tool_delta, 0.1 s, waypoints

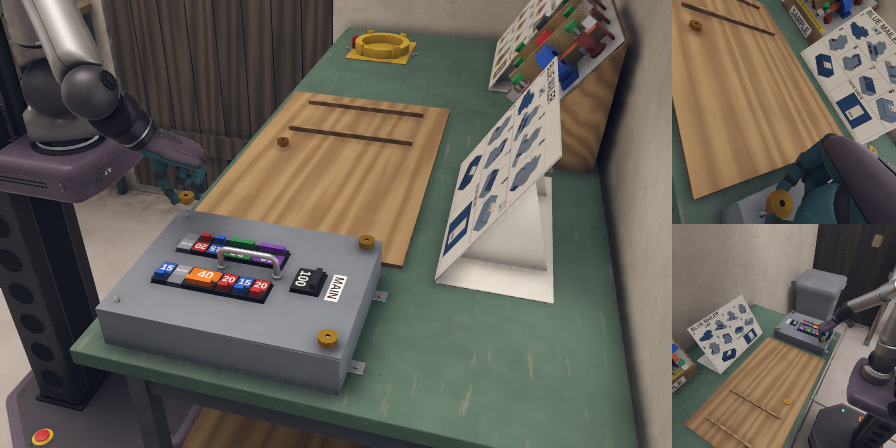R -250 557 900, 0 100 0, 91 0 41, 11, tips 15 29 124, 16 65 125, 7 45 63, -10 43 56, -22 42 51. Base. Camera 672, 0 56 83, 100 -1 0

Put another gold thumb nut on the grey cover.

R501500510499500501489t501515496i501485496m500500500r500500500l501499501
